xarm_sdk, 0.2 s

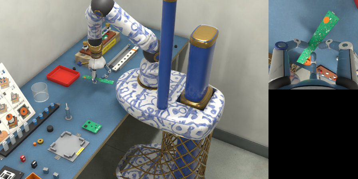R 374 25 69, -1 1 -100, 21 -98 -1, 31, tips 0 -24 132, 20 12 131, -20 12 132. Base. Camera -530 1265 1275, 37 -67 -64, -87 -48 0
arm.set_servo_cartesian([374.0, 25.5, 69.5, -179.5, 0.4, 12.2])
arm.set_gripper_position(187)
arm.move_thumb(0.0, -24.4, 132.1)
arm.move_index(19.8, 12.3, 131.1)
arm.move_middle(-19.9, 11.9, 131.9)
base.move(0.0, 0.0, 0.0)

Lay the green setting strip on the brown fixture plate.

arm.set_servo_cartesian([373.8, -19.3, 69.2, -179.9, 0.4, 12.1])
arm.set_gripper_position(100)
arm.move_thumb(0.0, -22.0, 130.9)
arm.move_index(18.3, 10.9, 130.2)
arm.move_middle(-19.2, 11.0, 130.8)
base.move(0.1, 0.2, 0.0)
